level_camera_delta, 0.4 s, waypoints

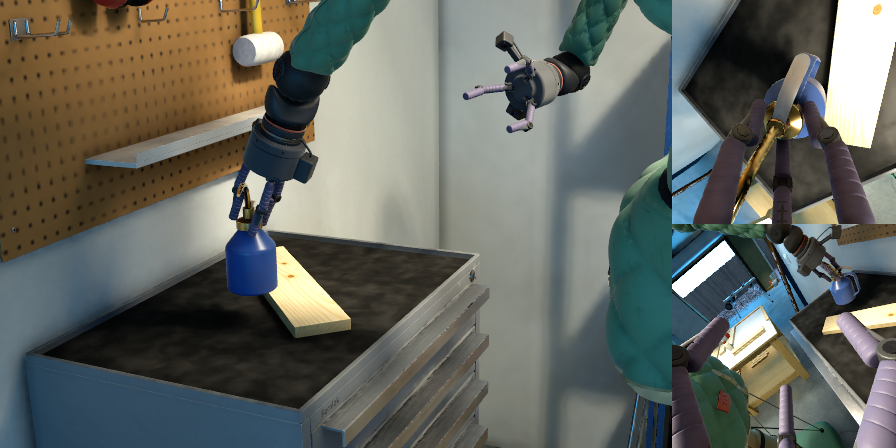R 256 247 1586, -69 7 -72, -72 1 69, 102. L -142 386 1381, -36 91 20, 69 12 72, 40. Camera 1514, -1 28 96, 100 3 0

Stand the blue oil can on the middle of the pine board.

R500500499500500500500 L532509601501509500491
